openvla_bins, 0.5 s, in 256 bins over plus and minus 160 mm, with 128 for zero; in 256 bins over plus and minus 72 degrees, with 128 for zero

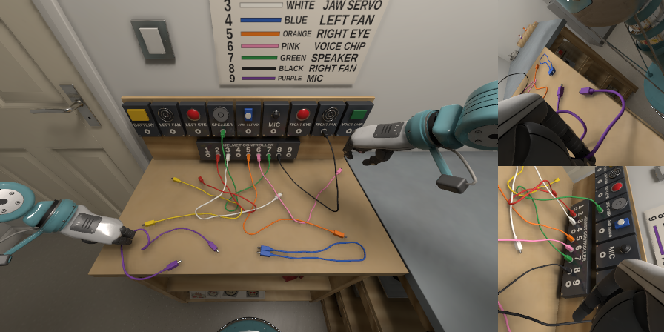R 272 -19 431, 25 38 89, -82 -41 40, 11, tips 15 28 124, 15 65 126, 6 44 75. L -315 192 446, 2 56 83, -100 -6 6, 0, tips 13 -41 124, 17 -50 125, 5 -36 72. Base. Head 0 46. Camera 493, 0 -70 -72

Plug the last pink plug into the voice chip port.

128 128 128 128 128 128 29 128 128 128 128 128 128 128 128 128 126 129 129 128 128 128 0 128 128 128 128 128 128 128 128 128 128 128 128 128 128
